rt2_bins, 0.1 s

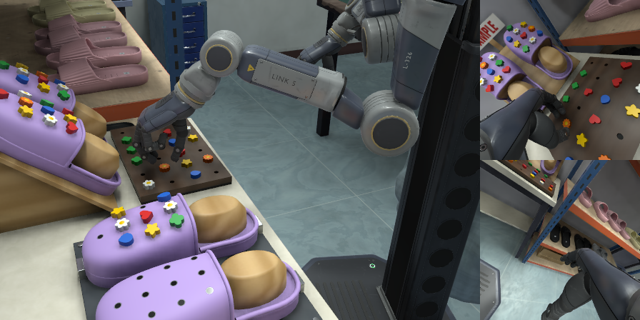R 139 -288 12, 0 0 -100, 100 0 0, 96, tips 15 -12 123, 21 106 124, 4 106 125, -13 107 122, -28 104 102. L 520 112 51, 0 0 -100, -99 12 0, 25, tips 15 -27 124, 24 -67 125, 6 -67 125, -10 -40 66, -21 -39 59. Base. Camera 456 934 523, -8 -86 -51, -100 9 1

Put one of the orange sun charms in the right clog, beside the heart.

0 128 128 128 128 128 128 0 128 128 128 128 128 128 128 128 128 128 128 128 128 128 128 128 128 123 128 128 117 200 128 124 128 128 130 128 128 131 128 128 128 128 128 128 128 128 128 128
